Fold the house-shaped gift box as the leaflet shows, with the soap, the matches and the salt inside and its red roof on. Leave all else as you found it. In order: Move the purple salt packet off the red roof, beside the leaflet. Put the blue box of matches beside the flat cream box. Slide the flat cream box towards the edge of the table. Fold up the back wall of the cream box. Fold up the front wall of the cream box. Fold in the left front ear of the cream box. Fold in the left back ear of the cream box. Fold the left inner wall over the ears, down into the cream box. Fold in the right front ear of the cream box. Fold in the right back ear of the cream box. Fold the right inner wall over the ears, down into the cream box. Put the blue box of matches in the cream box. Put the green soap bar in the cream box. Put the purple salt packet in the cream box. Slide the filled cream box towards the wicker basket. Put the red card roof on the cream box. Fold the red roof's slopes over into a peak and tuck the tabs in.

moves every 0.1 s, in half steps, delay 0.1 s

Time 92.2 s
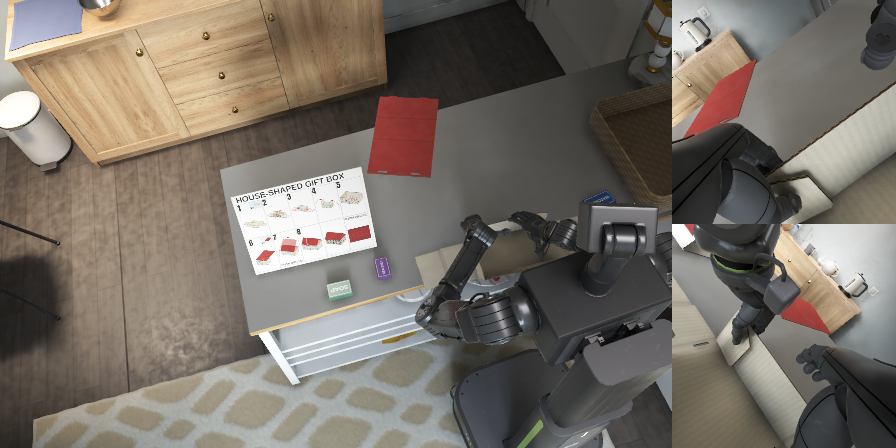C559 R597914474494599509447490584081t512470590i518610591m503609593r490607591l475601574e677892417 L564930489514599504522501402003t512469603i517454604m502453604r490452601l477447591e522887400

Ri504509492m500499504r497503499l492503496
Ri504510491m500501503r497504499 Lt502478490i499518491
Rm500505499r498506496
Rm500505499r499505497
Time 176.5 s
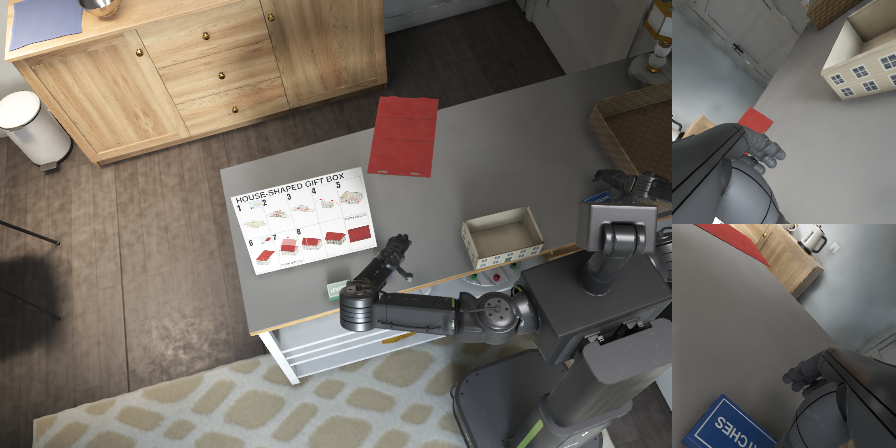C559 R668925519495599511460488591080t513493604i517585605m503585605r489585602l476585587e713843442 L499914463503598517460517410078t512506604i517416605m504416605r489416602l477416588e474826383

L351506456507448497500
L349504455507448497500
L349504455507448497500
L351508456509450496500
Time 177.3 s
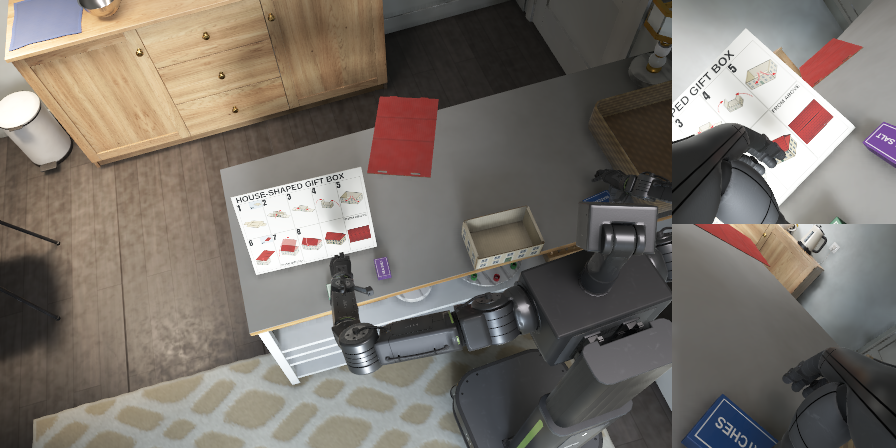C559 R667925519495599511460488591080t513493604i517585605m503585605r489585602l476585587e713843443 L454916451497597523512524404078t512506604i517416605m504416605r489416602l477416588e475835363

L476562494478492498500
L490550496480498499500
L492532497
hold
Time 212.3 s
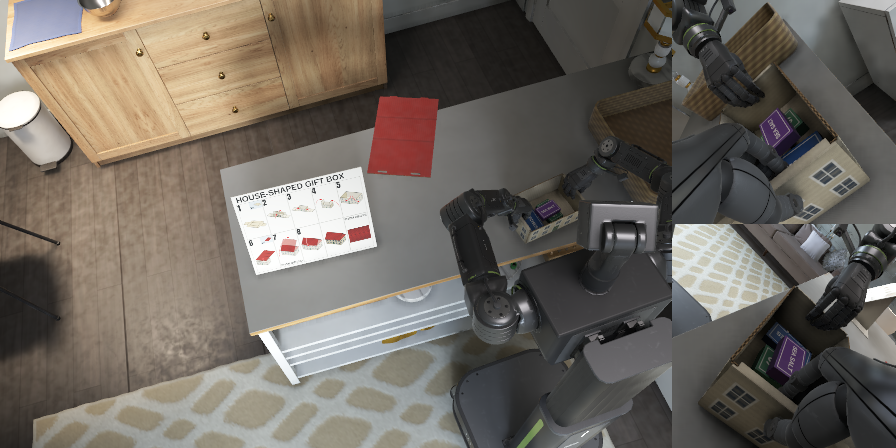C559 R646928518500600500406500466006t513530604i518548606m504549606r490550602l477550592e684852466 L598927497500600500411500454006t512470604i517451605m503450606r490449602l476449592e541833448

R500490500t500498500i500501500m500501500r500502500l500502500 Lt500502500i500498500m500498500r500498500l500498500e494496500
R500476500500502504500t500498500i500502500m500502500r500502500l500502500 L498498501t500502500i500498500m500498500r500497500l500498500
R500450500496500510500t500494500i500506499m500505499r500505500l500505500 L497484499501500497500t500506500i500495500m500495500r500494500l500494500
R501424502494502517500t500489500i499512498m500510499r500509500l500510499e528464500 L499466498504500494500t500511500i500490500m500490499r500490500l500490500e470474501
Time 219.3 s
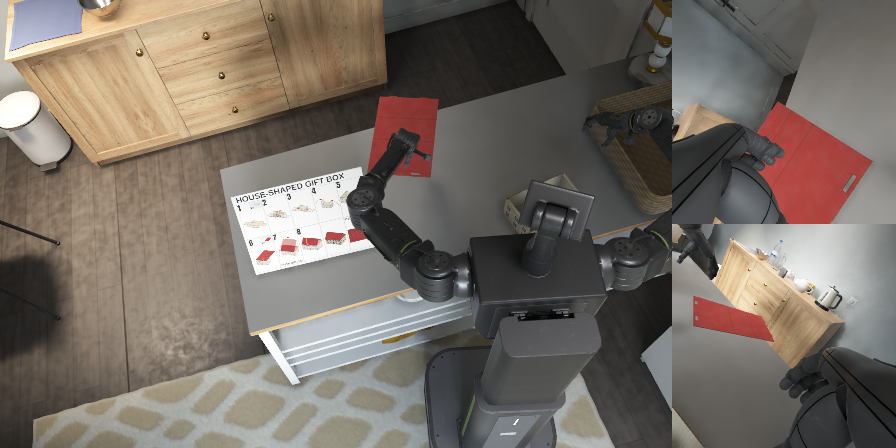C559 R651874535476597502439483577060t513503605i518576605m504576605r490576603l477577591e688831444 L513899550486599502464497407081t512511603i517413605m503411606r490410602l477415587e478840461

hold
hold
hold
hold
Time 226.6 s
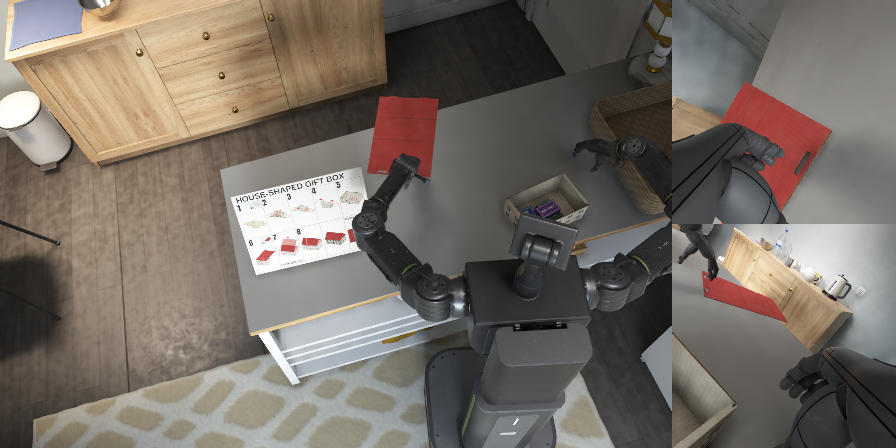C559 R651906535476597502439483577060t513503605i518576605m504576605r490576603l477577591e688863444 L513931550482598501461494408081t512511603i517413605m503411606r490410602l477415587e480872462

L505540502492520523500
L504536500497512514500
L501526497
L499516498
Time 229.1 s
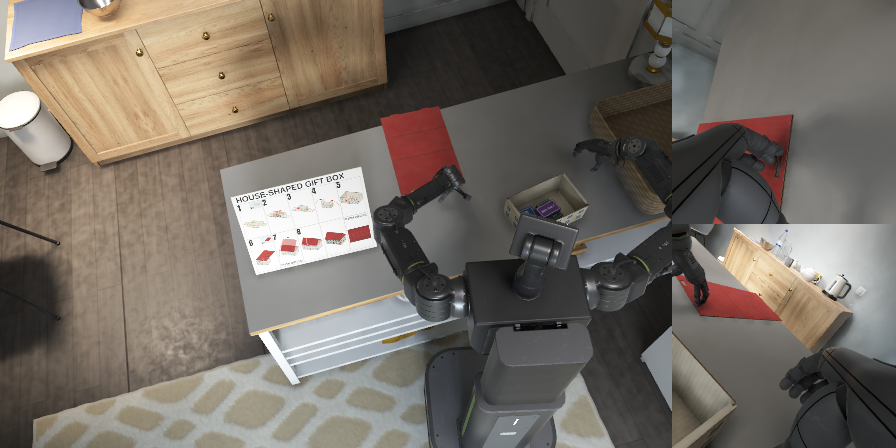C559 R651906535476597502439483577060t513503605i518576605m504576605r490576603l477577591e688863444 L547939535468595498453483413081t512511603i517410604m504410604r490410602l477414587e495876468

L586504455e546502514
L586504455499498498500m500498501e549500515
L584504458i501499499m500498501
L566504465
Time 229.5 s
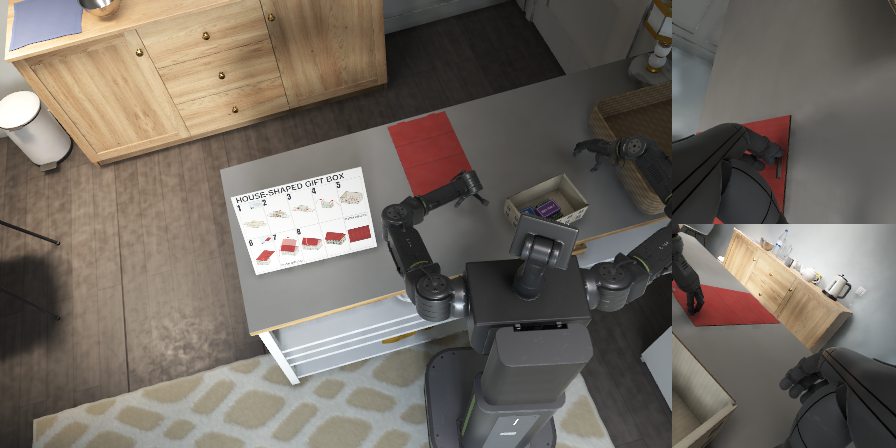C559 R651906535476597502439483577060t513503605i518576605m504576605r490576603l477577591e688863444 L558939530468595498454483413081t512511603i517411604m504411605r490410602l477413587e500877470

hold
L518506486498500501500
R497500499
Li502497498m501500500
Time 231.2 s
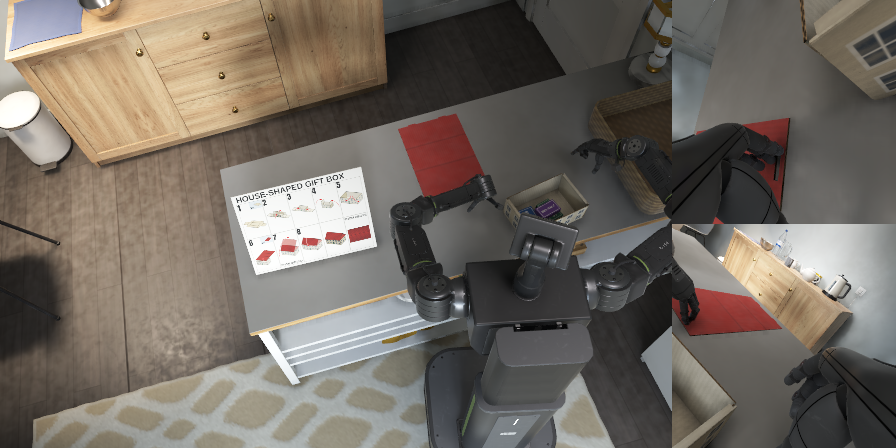C559 R651906535476597502439483577059t513492604i514588604m504540576r491538578l481541584e688863444 L566939526468595498455483412081t512511603i518409604m504410605r490410602l476413586e505878471

Rl501491469
Rm501498494l500501487 Li501495497
Rr500500495l501500496 Lm500501500
Rm500500497l500501497
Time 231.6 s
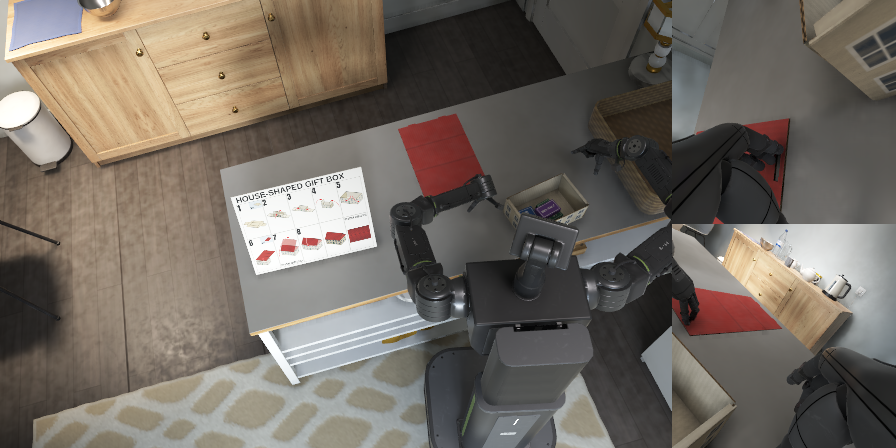C559 R652906535476597502439483577059t513490603i513587604m505536564r492533559l482532553e688863444 L567939526468595498455483413081t512511603i519408603m503410605r490410602l476413586e505878471

Rr500500498l500500498 Li500496498
Rr500500499l500500499 Li499503501m500499500
Rl500500499 Lm500501500
Li498502500m500516499r500507501l500501500
Li497500500m501541487r500535496l502519505
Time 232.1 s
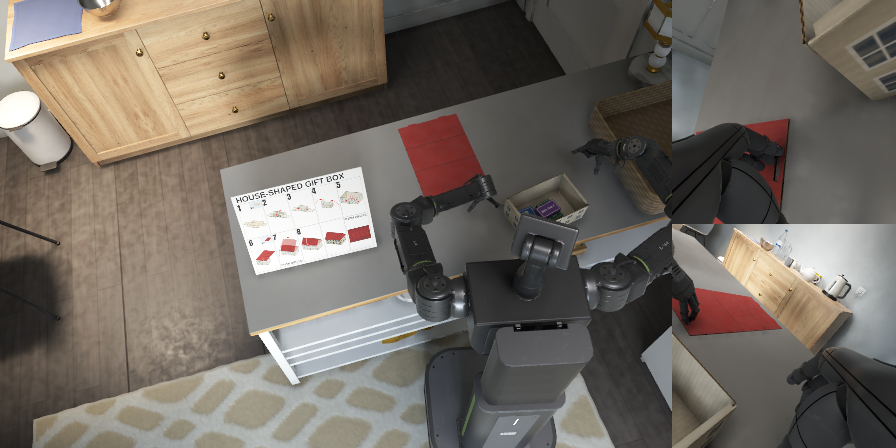C559 R652906535476597502439483577060t513490603i513587604m505536563r492533556l482532551e688863444 L567939526468595498455483413081t512511603i518410604m503411605r490410602l476413586e505878471

Li496500499m502548466r501554473l505544496
Li498500500m502532461r502544456l505550473
Li498500500m501512473r501519461l503531460
Lr501503482
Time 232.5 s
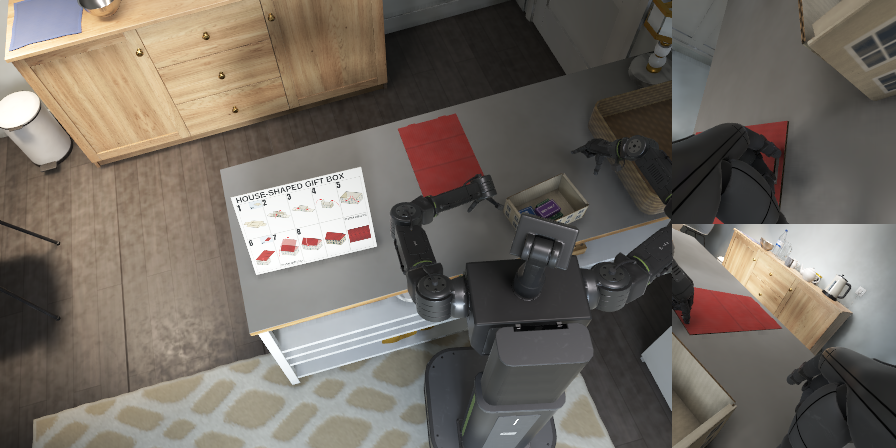C559 R651906535476597502439483577060t513490603i513587604m505536563r492533556l482533550e688863444 L567939526468595498454483413062t512511603i514410604m505461574r491464577l481458582e505878471

L497504499m500501496l500499487
Li499501500r500500498
Lr500500497l500500498
R487502501t500508501i500495501 L497496499t500491502i499505502
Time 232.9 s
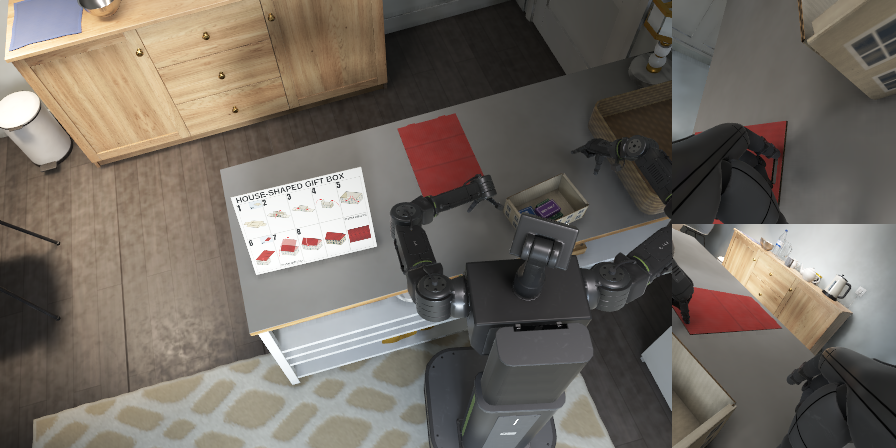C559 R651906535476597502439483577060t513490603i513587604m505536563r492533556l482533550e688863444 L567939526468595498455483413061t512511603i513410603m505464563r492467558l482467551e505878471

R457506506497500499500t500514501i500490501 L497480499t500485501i500511502
R423510511493500498500t500515501i500488501 L497462499t500485501i500516502
R389512518490498497500t500512500i500492499 L495444498t500489500i500513501
R367516523488498496500t500512500i500492499e450492563 L484438498499496496500t500489500i500511500
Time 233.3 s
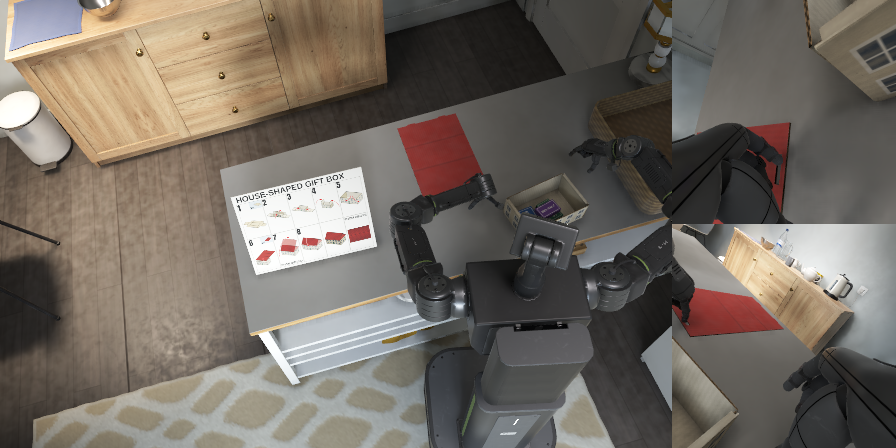C559 R645907536476597500439484578039t513504605i513575606m505536563r492533556l482533550e685863448 L566936526468595498455482413040t512496605i512424606m505464562r492467556l482467550e504876471

R352518524488498496500t500512500i500490500 L462444498499486486500t500487500i500510500
R348518524486500497500t500504500i500488500 L437460499498474473500t500495500i500510500
R346522524486500497500t500502500i500495500 L407476498497462460500t500498500i500505500e396494466
R348528519484502498500t500502500i500496500 L387486497496452452500t500498500i500504500
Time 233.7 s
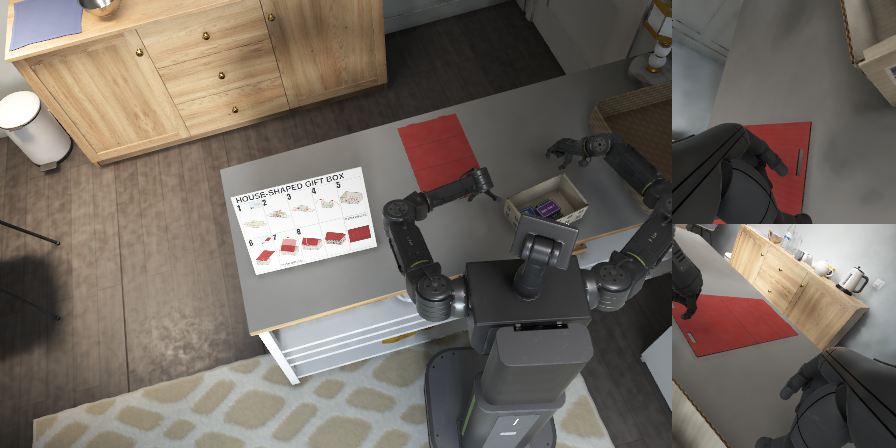C559 R627909539477597494438490578023t513515605i513565606m505536563r492533556l482533550e679863456 L563928526473596496458484411023t512485605i512435606m505464562r492467556l482467550e498874470

R353538515482508498500t500503500 L373492494496448448500t500497500
R361550508480518499500i500495499 L367496495496446446500i501506499
R373566499476526499500t501513497i502485496m500500498r500500498l500500499e413504552 L364498494496446446500t500498500i500501500
R390576494476530499500t500501500i499500500m500501500r500501500l501500500 L366500493496444446500
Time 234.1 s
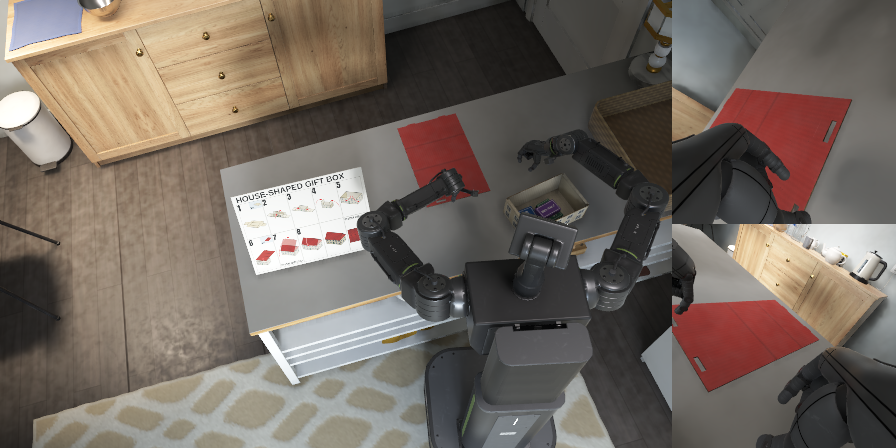C559 R602915542478596484442500581018t513517605i513559605m505536562r492533556l482533550e662864468 L544926525504599490482491402018t512483605i513441605m505464562r492467556l482467550e475876458

R412578490478528500500i499504501 L372502493496444446500
R436576491485522500500t499495501m500500501l500500501 L387508493495450450500
R460572492491514499500 L416514495497464465500
R479562495i500501500 L447526495498478479500
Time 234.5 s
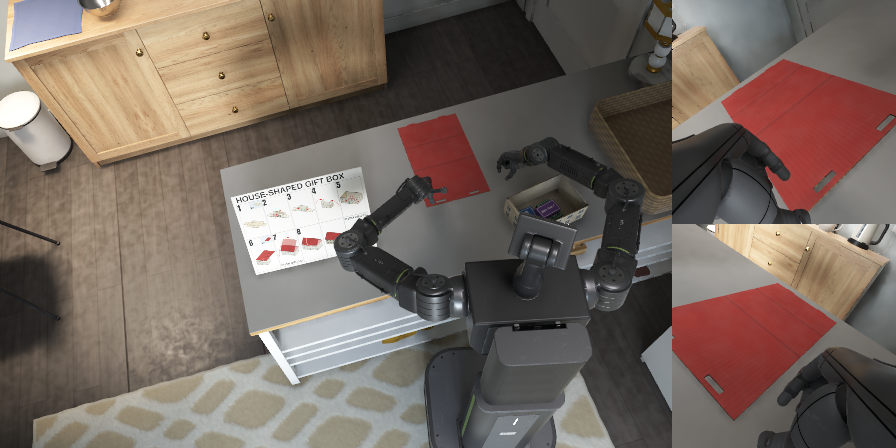C559 R590925541476594477452509587017t513519605i513559605m505537562r492534556l483533550e654866471 L528926524531595493505491401018t512482605i513439606m505464562r492467556l482467550e465877448

R492544497 L473540498
L491544499500496496500
L497534499
L501520497
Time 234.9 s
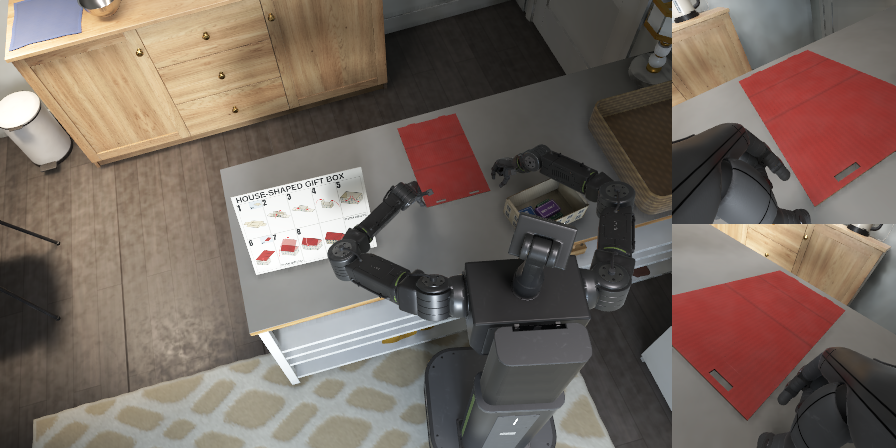C559 R587933540476594476455511589018t513518605i513560605m505537562r492534556l482533550e651870472 L521931524540591496513489401018t512482605i513439606m505464562r492467556l482467550e462879443

hold
hold
L502502499
hold
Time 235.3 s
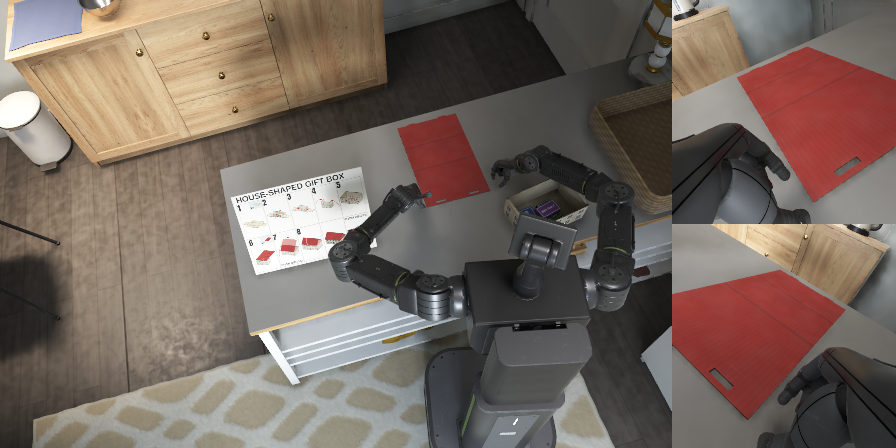C559 R587933540476594476455511589018t513518605i513560605m505537562r492534556l482533550e651870472 L521933524540591496513489401018t512482605i513439606m505464562r492467556l482467550e462880443

hold
hold
R504500499 L504500499
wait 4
R497520497 L500520500e503496507
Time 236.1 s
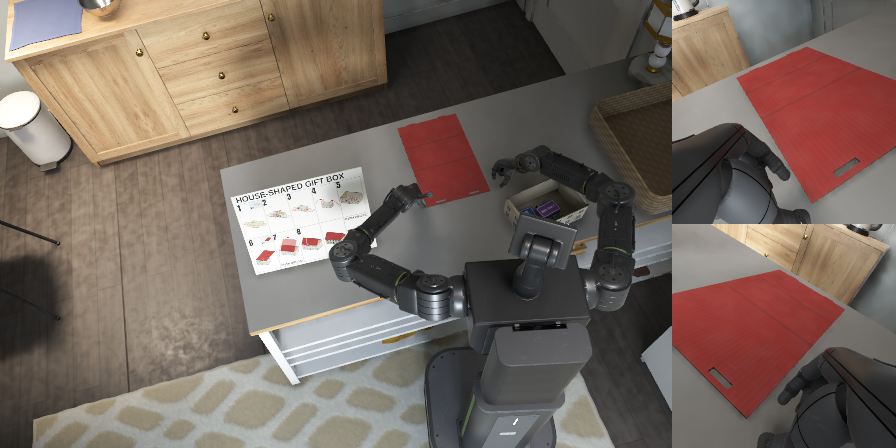C559 R587933540476594476455511589018t513518605i513560605m505537562r492534556l482533550e651870472 L522933524540591496513490401018t512482605i513439606m505464562r492467556l482467550e462880443

R493538498500502500500 L501538502500502500500
R490550497 L501548504
R493546498 L501548502
R495534498 L500534500
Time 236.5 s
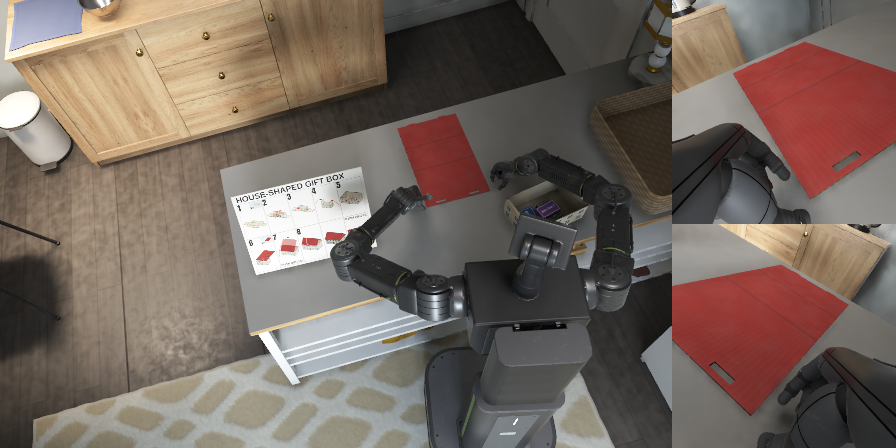C559 R586939540475594476456511589018t513518605i513560605m505537562r492534556l482533550e649874472 L522939525541591495512489401018t512482605i513439606m505464562r492467556l482467550e464881444

hold
hold
hold
hold
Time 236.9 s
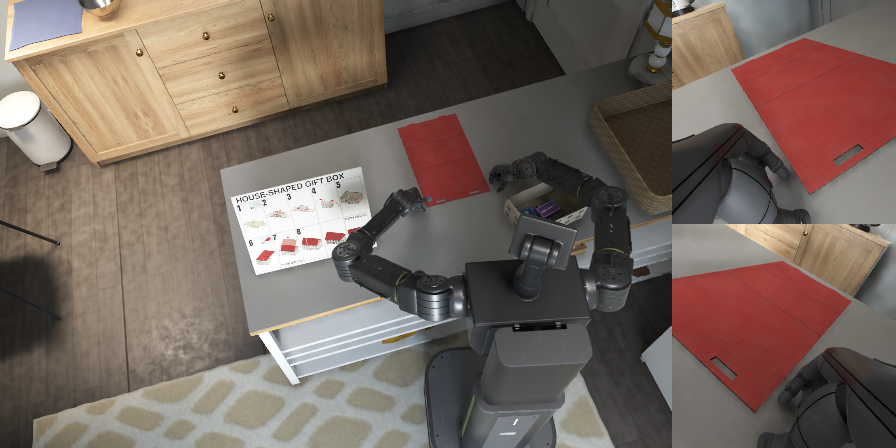C559 R586940540475594477456510589018t513518605i513560605m505537562r492534556l482533550e648875472 L522940525540591496512490401018t512482605i513439606m505464562r492467556l482467550e464882444

R497506497 L506508500
R491508495 L513508499
R487508494i500501501 L517508500
R483506494i500502501 L520508501499500503500
R484500493502498495500e493478509 L518500502496500512500i500500499
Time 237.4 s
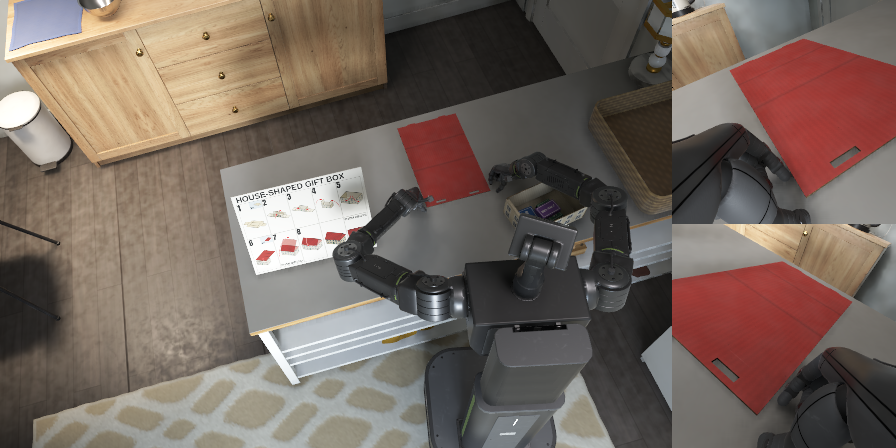C559 R585940540475594477456510589017t513518605i513559605m505536562r492534556l482533550e647875472 L523940525540591496513490401018t512482605i512440605m505464562r492467556l482467550e465883444

R489490494504498490500 L513490501495502521500
R493480494504498494500i500504500 L510480498497502520500i500499500
R496472495503500503500 L507470497504502509500i501499501
R499466492499500520500 L505464491510502492500i501499501
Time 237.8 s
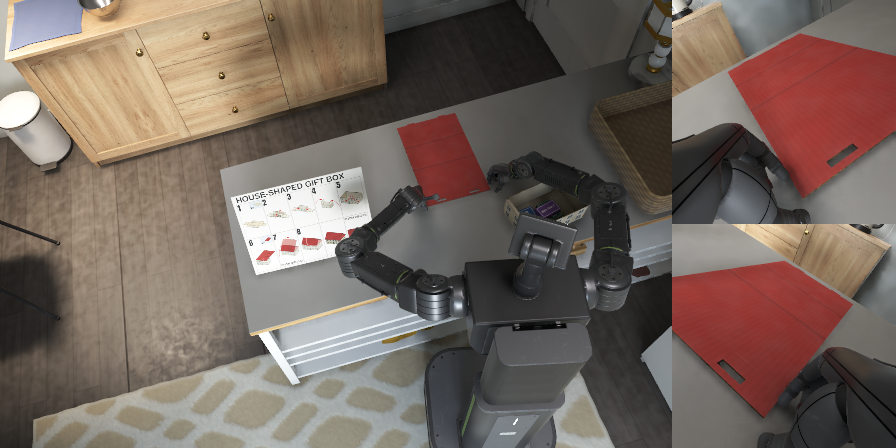C559 R584939540479595479456510589018t513518605i512560605m505536562r492534556l482533550e647872473 L524939526532595494513489401018t512482605i512440605m505464562r492467556l482467550e466882446

R503464490498500533500 L501462491516500476500
R505464491495500543500i501502501 L500462489520500464500
R506464493495500547500 L500464489521500460500
R504472494495500536500 L501472491515500468500
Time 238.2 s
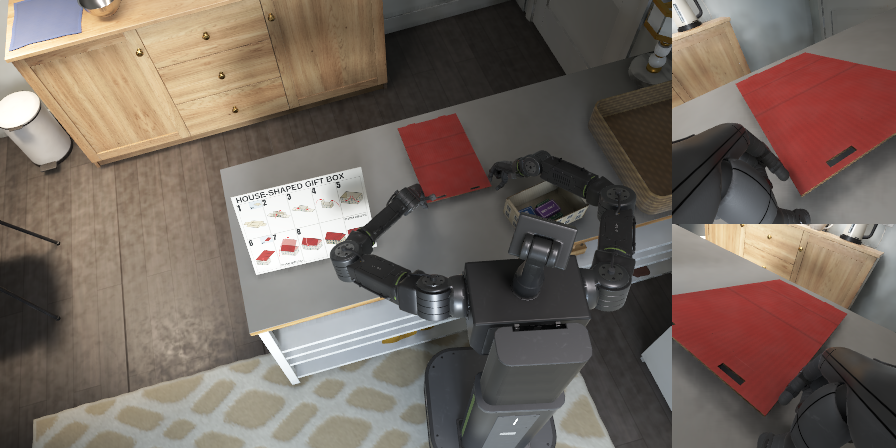C559 R584933539462590477456504590018t513518605i512561605m505536562r492534556l482533550e653874470 L524933525544590503513497401018t512482605i512439605m505464562r492467556l482467550e462881441

R502482495499500524500 Li502501500
Ri502502501 L505492496504500490500
R497498497 L506498498
Ri502502500
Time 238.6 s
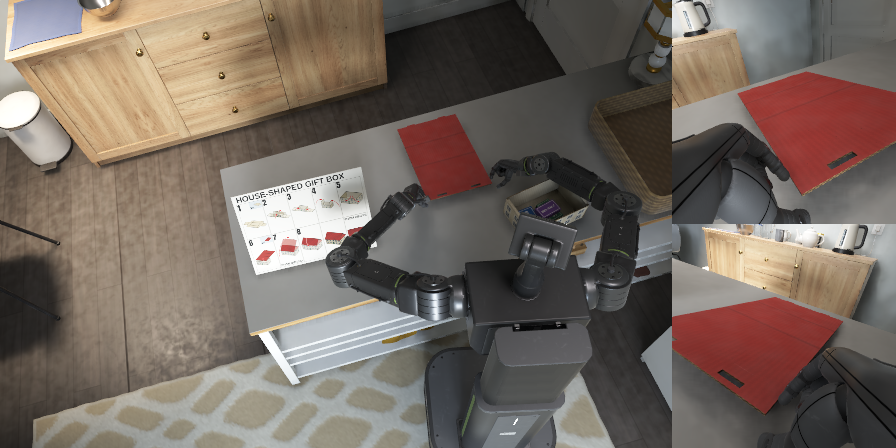C559 R585931539453585477456500590018t513518605i512561606m505536562r492534556l482533550e655877468 L524931524551586506513499401018t512482605i512440605m505464562r492467556l482467550e460881439

hold
R496498495 L507498497502504499500i502500501
R506486489501502502500 L516486492502512499500
R519470482503504501500 L528470484504524499500
R533454474505506502500 L540454476506536498500
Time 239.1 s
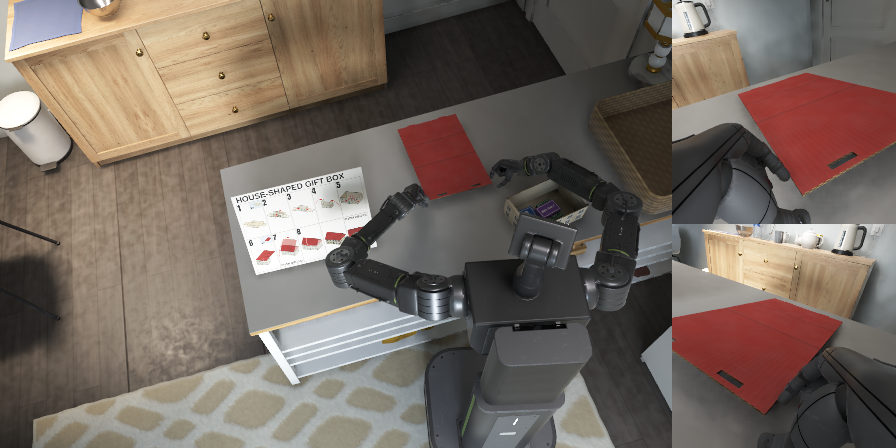C559 R585930539453585477456500590018t513518605i512560605m505536562r492534556l482533550e656877467 L524930524552585506512500401018t512482605i512440606m505464562r492467556l482467550e460881438

R543442468508508503500 L550440469507546497500i502499500
R550436463509510505500e578450465 L558436466509552496500
R554434462509510505500i502502501e577446461 L561434463510554498500i502497500
R555438461509510505500 L563436462510556498500i502495501
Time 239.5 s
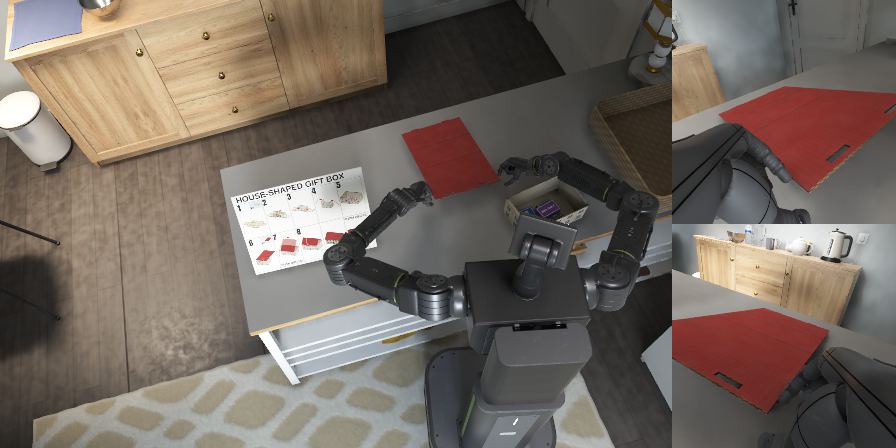C559 R591923536451585483461496592018t513518605i512561605m505536562r492534556l482533550e666871464 L529923520553585499493503400016t512482605i513443605m505464562r492467556l482467550e458877439

R559442459506510504500 L566440461510554498500i501494501
R567448458506506504500 L576446457507542497500i501492502e510478524
R575454455i502499500 L584452452506528498500
R581462455503498503500 L593462446i500490502
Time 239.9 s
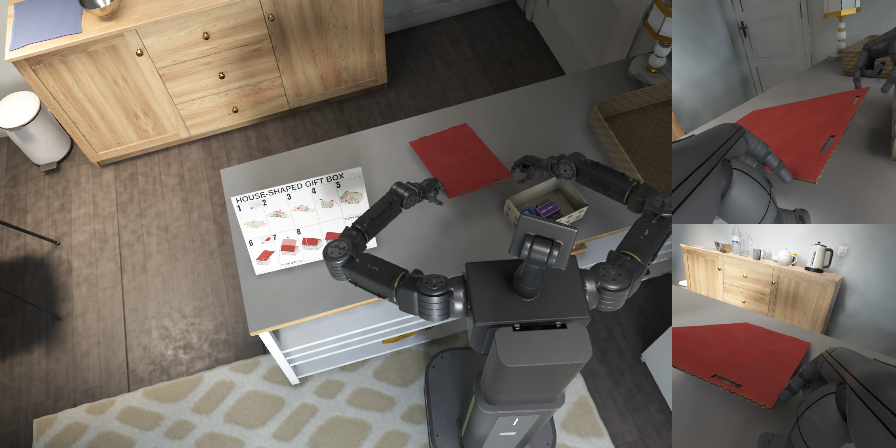C559 R601914531448585489467492594019t513518605i512563606m505536562r492534556l482533550e677865456 L538914515551585489467508406015t513482605i514444605m505464562r492467556l482467550e459874441

R587470453501494502500i502498500 L598470444502504499500i499490501
R589478452 L602478442i499489501
R591482453498492501500i502498500 L604482442501496497500i499488501
R594486454500492500500i500499500 L603486440499494498500i499498500
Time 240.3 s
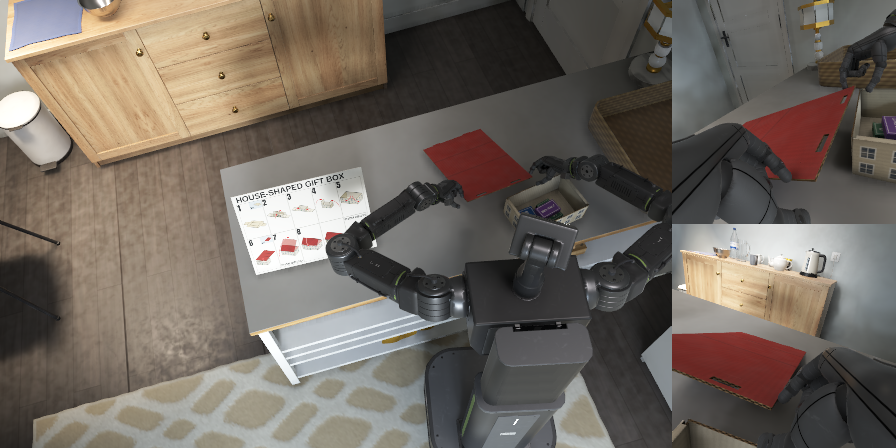C559 R614908525448585490466490594018t513518605i514562606m505536562r492534556l482533550e686863447 L552909507551585487462509408019t513482605i513438606m505464562r492467556l482467550e461873445

R596486455500492500500i499499500 L601486441499494498500i499505500
R596488455500492500500i498500500 L599486441499494498500i500506499
R596488455500492500500 L599486441502494499500e561526547
R594488456500492500500 L599488441502494499500e569526548
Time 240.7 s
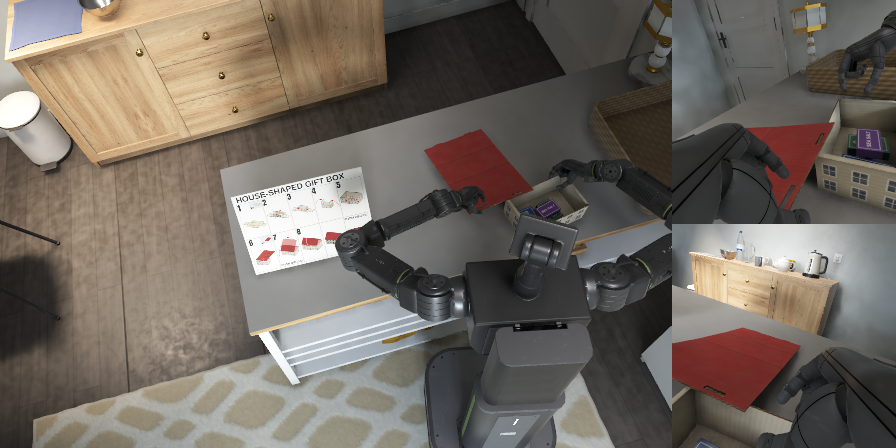C559 R628906518448585488463490592018t513518605i513561606m505536562r492534556l482533550e693862436 L568906499551585488465509407019t512482605i512438606m505464562r492467556l482467550e468878450

R594488456500492500500 L599488441502494499500
R594486456 L598488442500494500500
R593488457500494500500 L596488443499494498500
R583488461500494500500 L585490449500494500500
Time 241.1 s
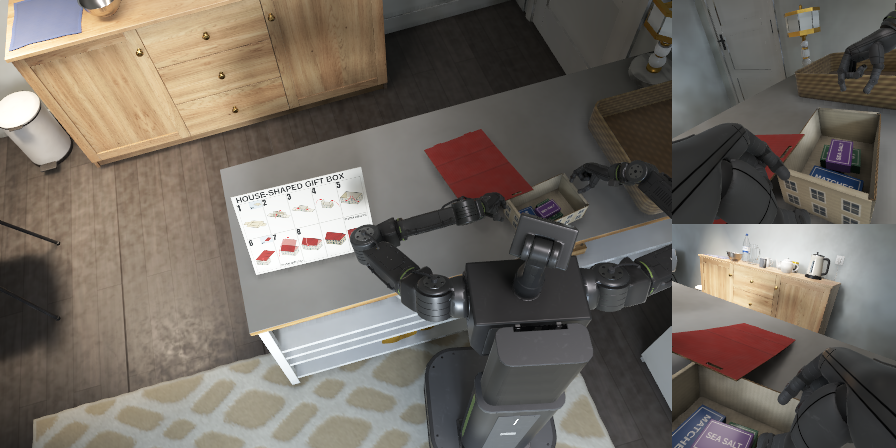C559 R643904512448585486459490591018t513518605i513561606m505536562r492534556l482533550e697860427 L583904491552585490468509406018t512482605i513439605m505464562r492467556l482467550e479883457

R568490466 L573490456
R544494476 L548494470500496500500
hold
R508500493
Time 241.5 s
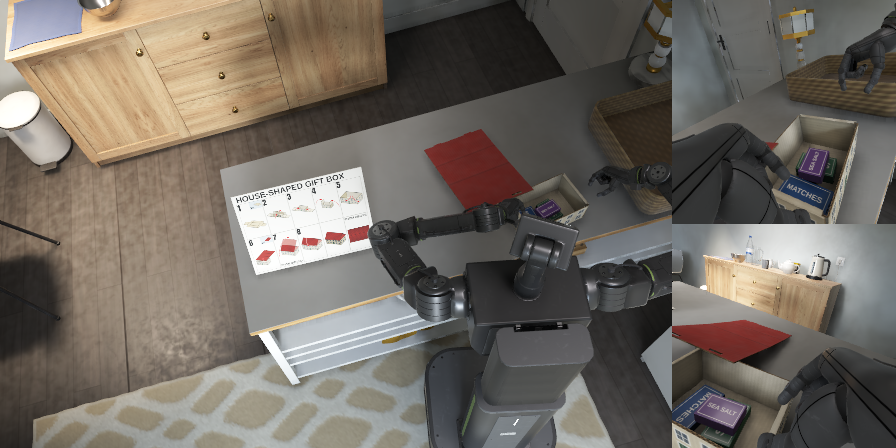C559 R654903507449584485457490590018t513518605i513561606m505536562r492534556l482533550e699858421 L595903484552585492470509405018t512482605i513439605m505464562r492467556l482467550e491887462

hold
hold
hold
hold
hold
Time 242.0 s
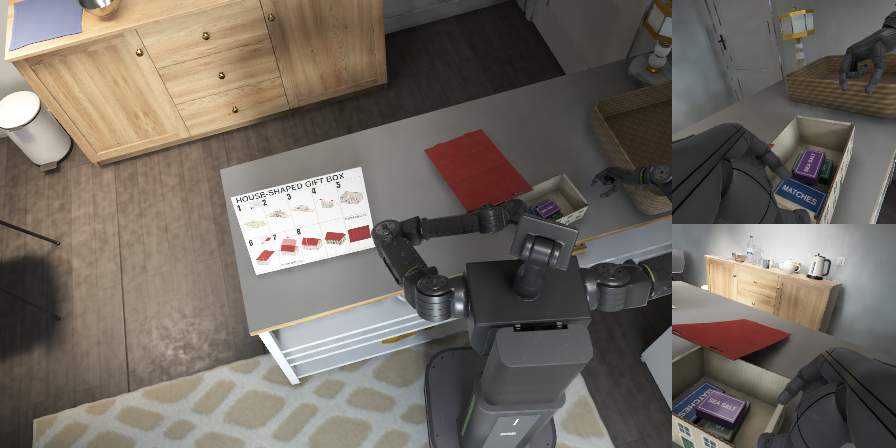C559 R656903506449584485457490590018t513518605i513561606m505536562r492534556l482533550e699858420 L596902483552585492471509405018t512482605i513439605m505464562r492467556l482467550e492887462

L497502497
R496502500
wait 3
R499500496
hold
R495500498 L494502500
R479502506501498497500 L472504507
